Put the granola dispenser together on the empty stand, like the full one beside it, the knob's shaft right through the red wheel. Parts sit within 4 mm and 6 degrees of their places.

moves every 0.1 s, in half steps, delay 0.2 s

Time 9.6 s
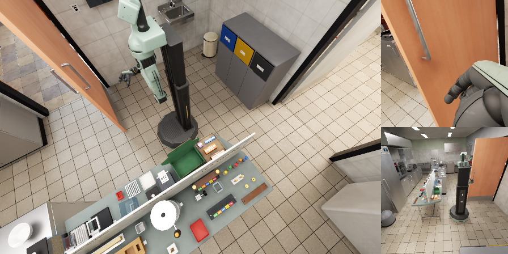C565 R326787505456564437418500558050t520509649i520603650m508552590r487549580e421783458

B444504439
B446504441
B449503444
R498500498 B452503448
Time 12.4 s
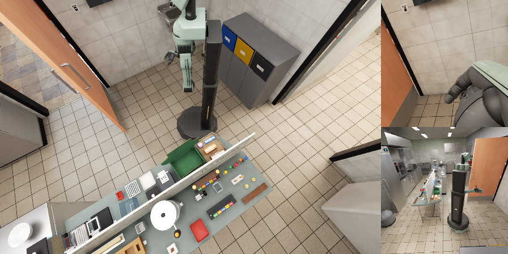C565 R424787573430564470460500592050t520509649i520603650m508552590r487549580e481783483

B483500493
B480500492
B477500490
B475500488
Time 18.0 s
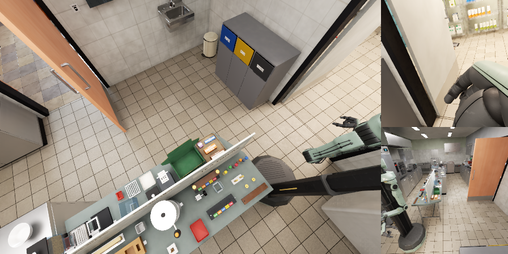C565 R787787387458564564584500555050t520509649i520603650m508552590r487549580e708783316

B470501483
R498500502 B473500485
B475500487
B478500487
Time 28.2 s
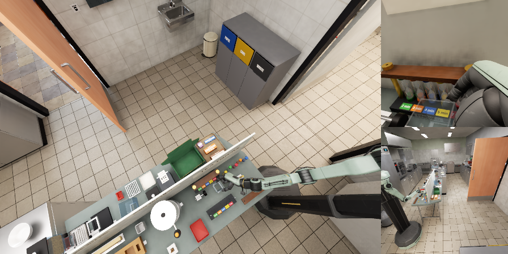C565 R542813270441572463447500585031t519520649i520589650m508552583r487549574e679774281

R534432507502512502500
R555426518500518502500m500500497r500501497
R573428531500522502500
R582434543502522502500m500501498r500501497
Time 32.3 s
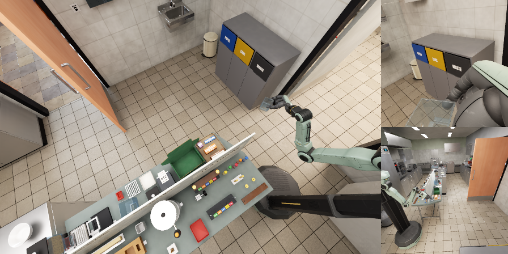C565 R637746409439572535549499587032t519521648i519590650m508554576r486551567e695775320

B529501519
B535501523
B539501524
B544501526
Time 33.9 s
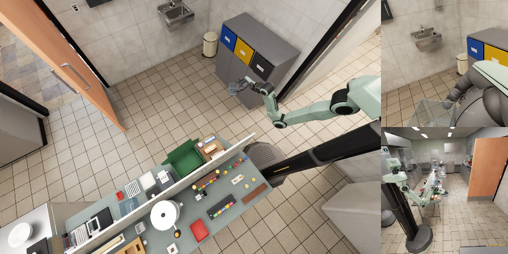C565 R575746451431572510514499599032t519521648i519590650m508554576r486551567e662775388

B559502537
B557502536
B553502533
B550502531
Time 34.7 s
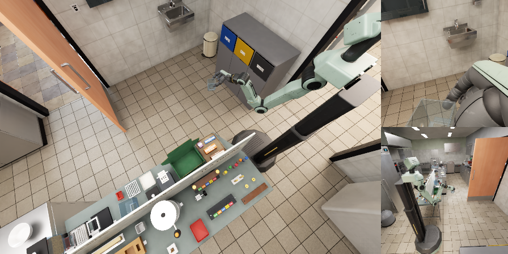C565 R533746464430572495493499600032t519521648i519590650m508554576r486551567e631775421

B525501516
B519501511
R504498498 B513501508
B507501505
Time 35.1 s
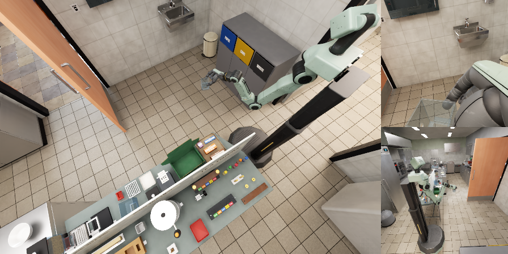C565 R521746467431572491487500599032t519521648i519590650m508554576r486551567e622775430

hold
B502501503
B505501506
B509501508
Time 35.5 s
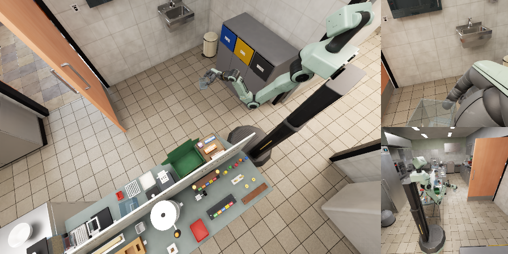C565 R518746468431572490486499599032t519521648i519590650m508554576r486551567e619775432

B513501509
B516501510
B518501511
B521501512
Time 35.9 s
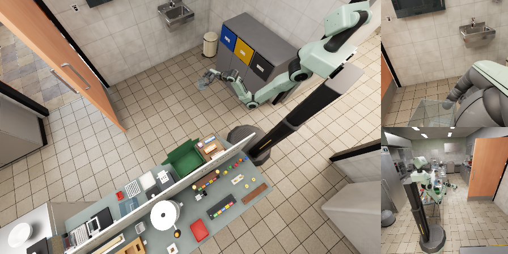C565 R515746466431572489483499599032t519521648i519590650m508554576r486551567e616775433

B525501514
B528501516
B530501517
B533501519
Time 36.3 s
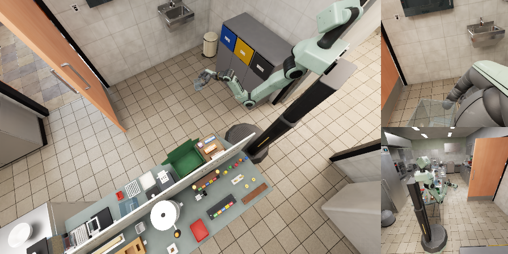C565 R506746465432572485478499598032t519521648i519590650m508554576r486551567e609775437

B536501521
R500500498 B538501523
B541501525
R498500500 B543501527
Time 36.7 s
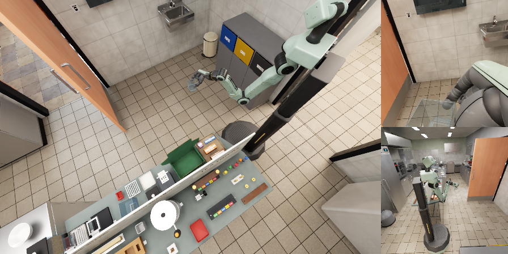C565 R493746464433572480471499596032t519521648i519590650m508554576r486551567e597775444

B546501529
B548501531
B551501534
B552501536
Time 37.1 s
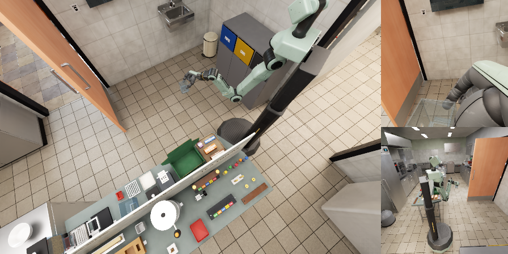C565 R475746461435572474462499592032t519521648i519590650m508554576r486551567e582775450

B554501538
B556501540
B558502543
B560502545
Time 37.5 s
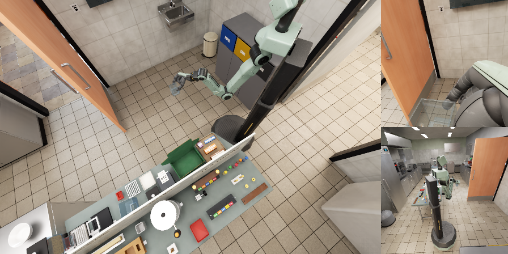C565 R455746455439572467452499587032t519521648i519590650m508554576r486551567e562775457

B561502544
B562502545
R500500498 B564502548
B565503549
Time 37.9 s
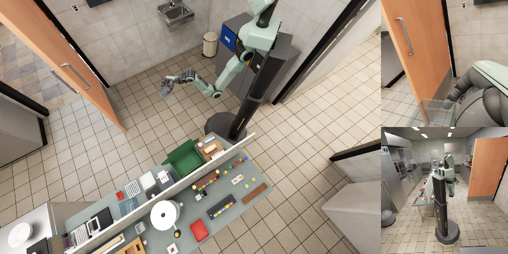C565 R432746445444572459440499580032t519521648i519590650m508554576r486551567e538775461

B565503549
B566503548
B567503548
B567503550
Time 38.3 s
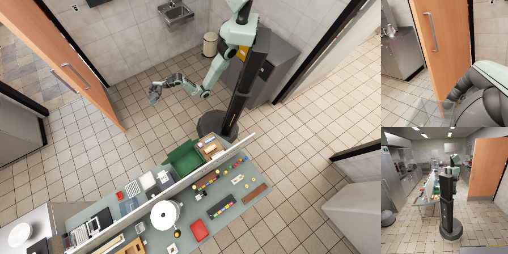C565 R410746430451572451429499570032t519521648i519590650m508554576r486551567e512775462

B568503550
B568503550
B568503550
B568503550
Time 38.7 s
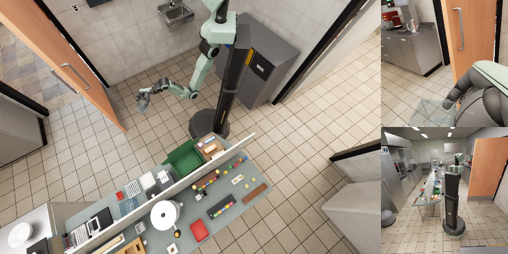C565 R389746412459572444419499559032t519521648i519590650m508554576r486551567e486775459

B568503549
B567503549
B566503549
B566504549
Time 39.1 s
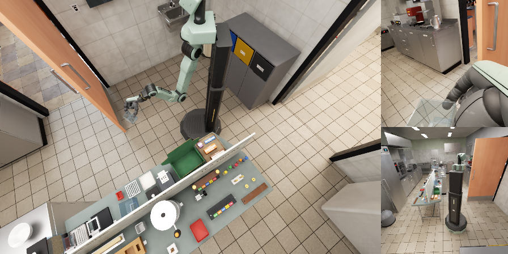C565 R371746391468572438411499546032t519521648i519590650m508554576r486551567e459775452

B565504548
B564503545
B563503543
B562503544
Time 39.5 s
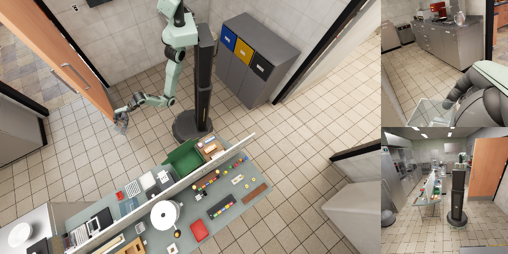C565 R358746367478572434405499531032t519521648i519590650m508554576r486551567e435775441

B560503543
B558503541
B557503540
B555503538
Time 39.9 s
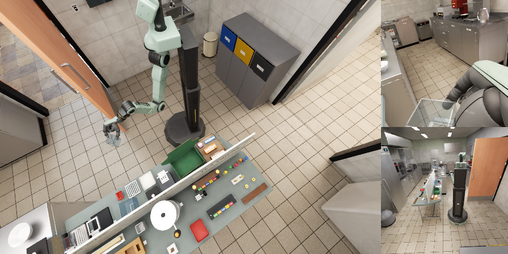C565 R348746344487572431402499518032t519521648i519590650m508554576r486551567e414775428

B553502536
B551502534
B549502533
B546502532
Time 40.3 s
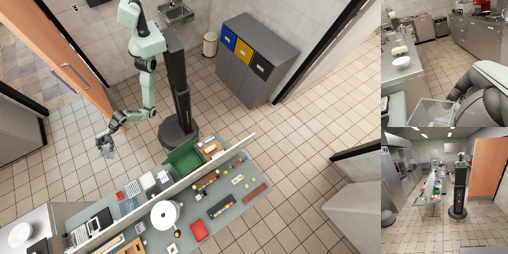C565 R342746321496572430400499505032t519521648i519590650m508554576r486551567e397775413

B544501529
R500498502 B541501527
B539501526
B537501525
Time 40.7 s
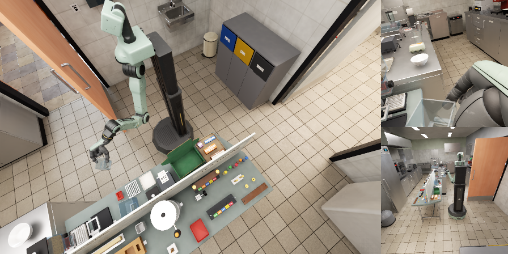C565 R339746302503572430400499495032t519521648i519590650m508554576r486551567e384775399

B534501522
B531501520
B528500517
R500500502 B525500515
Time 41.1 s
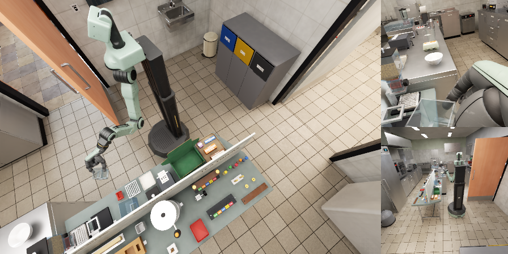C565 R338746287509572431401499486032t519521648i519590650m508554576r486551567e375775388

B522500515
B519500513
B516500511
B513500510
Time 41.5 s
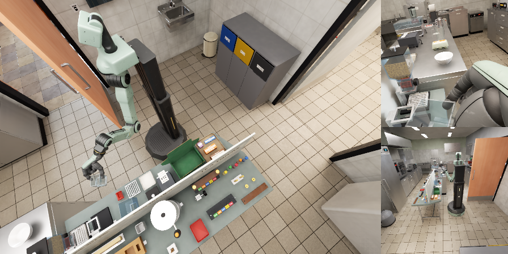C565 R338746277513572431402499481032t519521648i519590650m508554576r486551567e369775379

B510500509
B506500506
B503500504
hold
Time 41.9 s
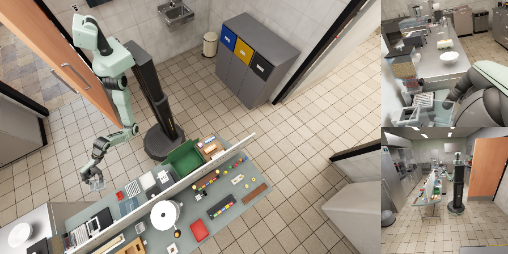C565 R338746271515572432402499478032t519521648i519590650m508554576r486551567e366775375

hold
hold
hold
hold
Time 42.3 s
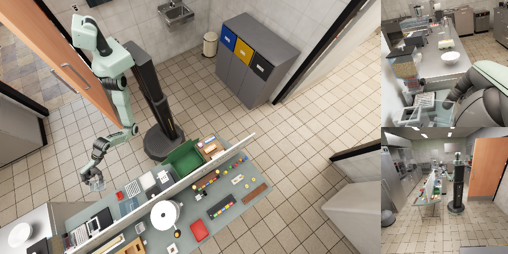C565 R338746271515572432402499478032t519521648i519590650m508554576r486551567e366775374

hold
R496504492500498500500
R491508478
R480518455500494500500
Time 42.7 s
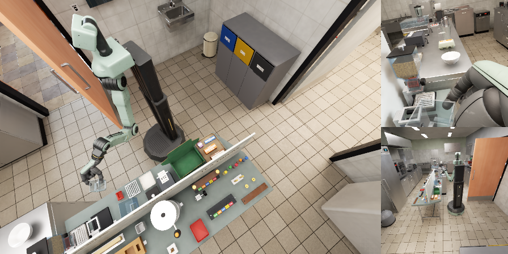C565 R338746271515572432403499478032t519521648i519590650m508554576r486551567e366775374

R471528433500490500500
R463536414498488500500
R460542404498486500500
R458544400498486500500
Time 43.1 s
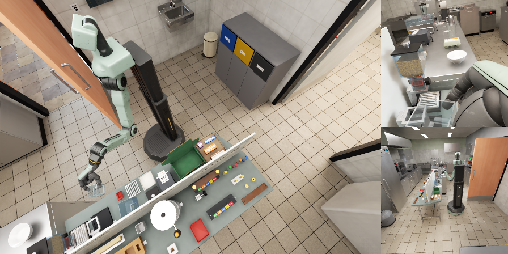C565 R335750261518572433404500473032t519521648i519590650m508554576r486551567e364773371

R458542398498486500500
R458542402498488500500
R460540406498488500500
R463538414498488500500
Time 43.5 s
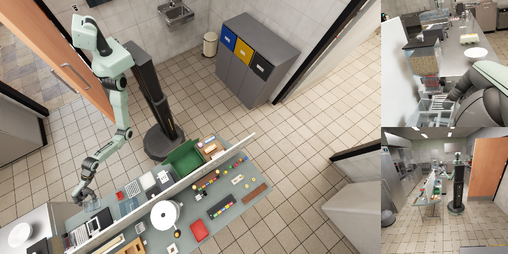C565 R326760239526572436407500462032t519521648i519590650m508554576r486551567e357767362

R467536423496490500500
R469536429496490500500
R471538435498490500500
R476540447498492502500
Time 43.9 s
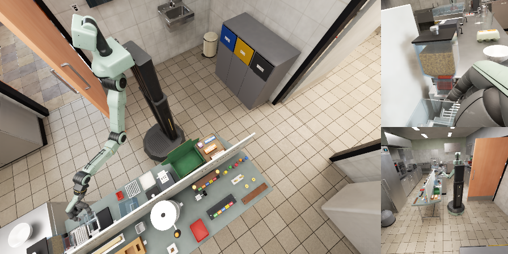C565 R319769220533571438411500454032t519521648i519590650m508554576r486551567e351758351

R485542469498496502500
R494538488500498500500
R498528496
R500516500
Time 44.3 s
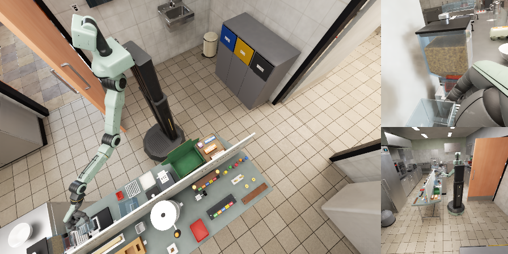C565 R314778209537571440415500448032t519521648i519590650m508554576r486551567e346749343

hold
hold
hold
R500498500
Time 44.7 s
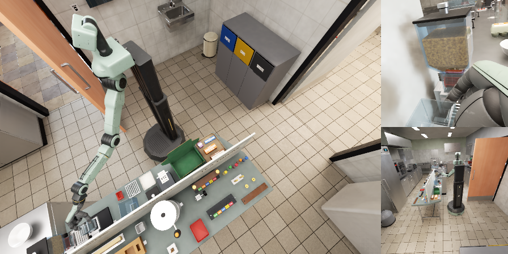C565 R314783209537571440415500448032t519521648i519590650m508554576r486551567e346749343

hold
R498498500
hold
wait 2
R500500500498500500500
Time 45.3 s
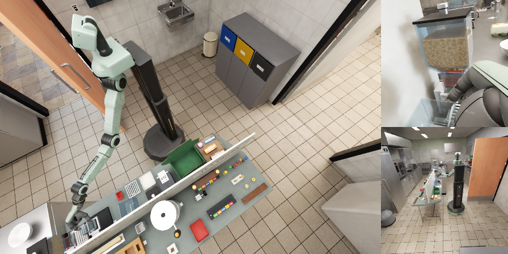C565 R314783208537571440415500448032t519521648i519590650m508554576r486551567e346749342

R500504500
R500508502
R500510502
R500514502
R500516500
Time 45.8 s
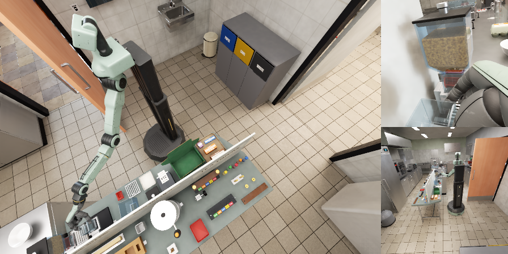C565 R314783208537570439415499448032t519521648i519590650m508554576r486551567e346749343

R500518500
R500518500
R498518500
R498516500
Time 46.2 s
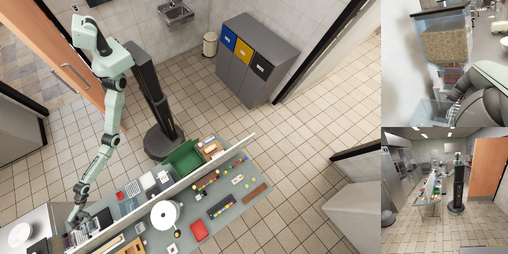C565 R314787209537570439415500448032t519521648i519590650m508554576r486551567e346749343

R500510502
R500506502
hold
hold
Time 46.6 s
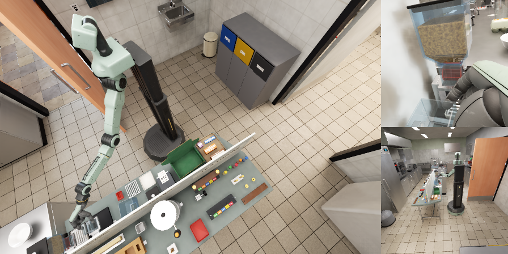C565 R313791209537570439415500448032t519521648i519590650m508554576r486551567e346749343

Rt501510499i501489499
Rt499500500i500499500
Rt500499500i500501500
hold
Rt500499500i500501500
hold
Rt500495500i500505500m500500501r500500501
Rt500492500i500510500m500499506r500498506
Ri500508500m500500507r501497508
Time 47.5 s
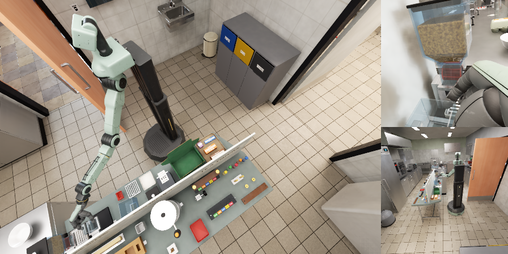C565 R313791209537570439415500448036t519518649i519592650m508554576r486551567e346749343

Rt500497500m500500507r501497508
Rm500500507r500499506
Rr500500505
Rm500499505
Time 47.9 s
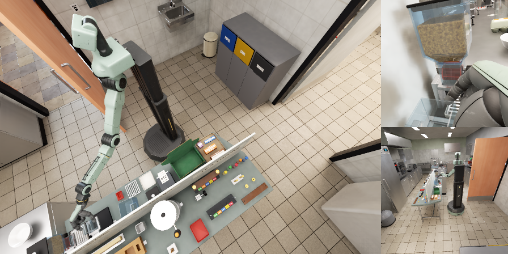C565 R313791209537570439415500448047t519511649i519601650m508554584r487548576e346749343

R500498500
R500496500
R500494502
R496490508
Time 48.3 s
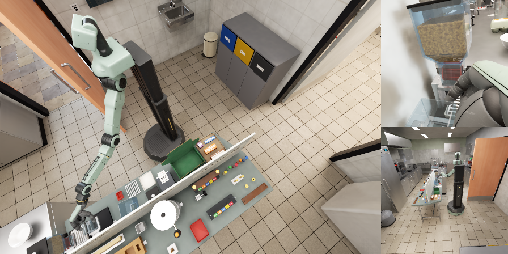C565 R313791209537570439415500448046t519512649i519601650m508553589r487548579e346749343

R489484516
R487474524
R485468529
R485472525
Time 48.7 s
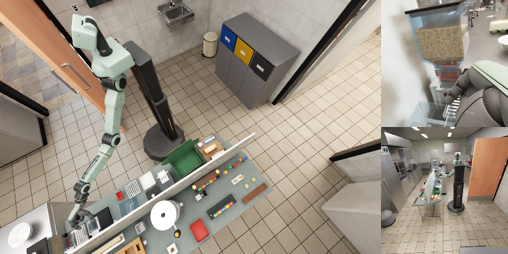C565 R312788211537570439415499448046t519512649i519601650m508553590r487548579e346751344

R489480518
R494490510
R498496502
hold
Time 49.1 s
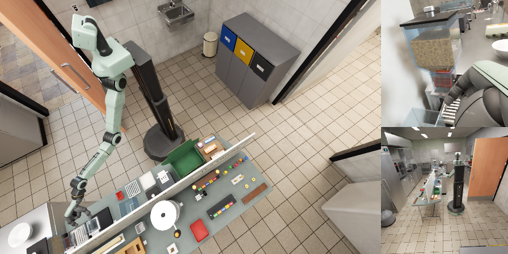C565 R309782216537570439415499448046t519512649i519601650m508553590r487548579e345754348

hold
hold
R502500510502502500500t500504500i500498500
R503502520506502500500t500507500i500494500
R514510539516502501500t500510500i500491500
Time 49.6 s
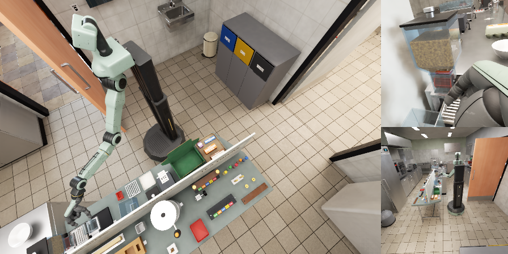C565 R309782216537570439415500448046t519512649i519601650m508553590r487548579e345754348

R526518555526504501500t500511500i500489500
R541530568532504499500t501511500i501489500
R553540574536504497500t500510500i501489500
R559544576538506498500t500509500i501489500
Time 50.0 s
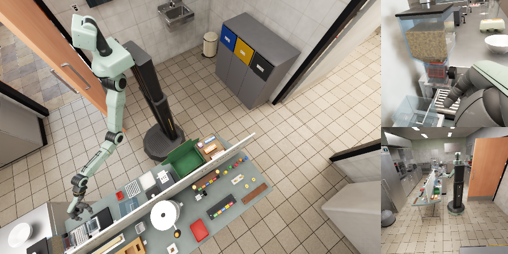C565 R312784224535577447413505450033t519521649i519593650m508553590r487548579e347758352

R563542577538508500500t500509500i501488500
R563542577538508500500t500510500i500494500
R561540576536508499500t500503500i500494500
R551534566530506501500t500503500i500496500
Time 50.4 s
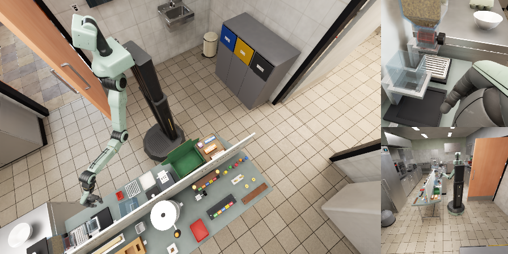C565 R324794242534588467411518458014t519533649i520579650m508553590r487548579e354763357

R542528554526504501500i500497499
R529518537518504501500t501509498i502491497m500500498r500500498
R515510521510502500500t500502500i500499500m500499500r500500501
R508504508506500500500t500504499i500497500r500499500
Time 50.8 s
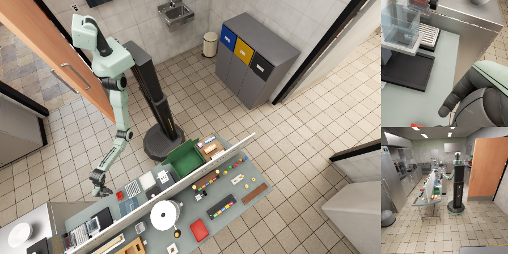C565 R335801257531594485409525468006t519538649i521573650m508553590r487548579e360767360

Rt501508498i501492498m500500497r500500498
R500500500t500499500i500502500m500501500r500500501
Rm500500501r500500501
Ri499507502m500500502r500500502
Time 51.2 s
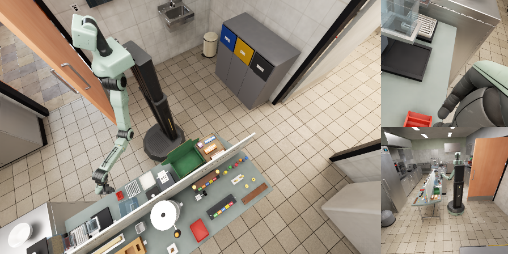C565 R337802260531594489408526470000t520544648i522567649m508552589r487548579e362767360

Rm500500501
R500506498
R498516494
R497534486500500498500
